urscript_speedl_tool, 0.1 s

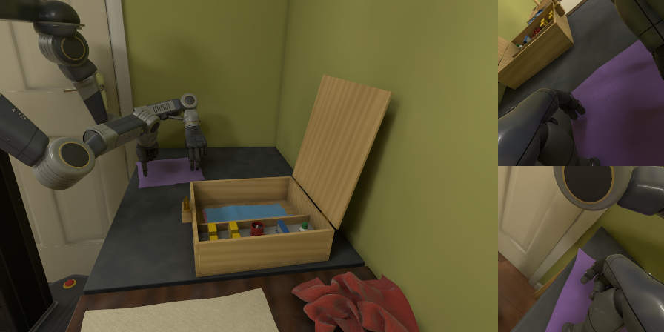R -360 447 951, -1 100 1, -36 -1 93, 42, tips 15 8 124, 15 86 125, 7 43 74, -10 40 66, -22 40 59. L -196 446 1015, 0 100 0, -37 0 93, 66, tips 15 -7 124, 24 -87 125, 6 -87 125, -10 -41 66, -21 -39 60. Base. Camera 469, 2 40 92, 100 -5 0

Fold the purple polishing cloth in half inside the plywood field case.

speedl(in_tool([0.001, 0.003, 0.014, 0.00, 0.00, 0.00]), a=5) # right
rq_move(144) # right
set_thumb([0.000, 0.000, 0.000]) # right
set_index([0.000, 0.000, 0.000]) # right
set_middle([0.000, 0.000, 0.000]) # right
set_ring([0.000, 0.000, 0.000]) # right
set_little([0.000, 0.000, 0.000]) # right
speedl(in_tool([-0.001, -0.001, 0.011, 0.00, 0.00, 0.00]), a=5) # left
rq_move(80) # left
set_thumb([0.000, 0.000, 0.000]) # left
set_index([0.000, 0.000, 0.000]) # left
set_middle([0.000, 0.000, 0.000]) # left
set_ring([0.000, 0.000, 0.000]) # left
set_little([0.000, 0.000, 0.000]) # left
set_base([0.000, 0.000, 0.00])
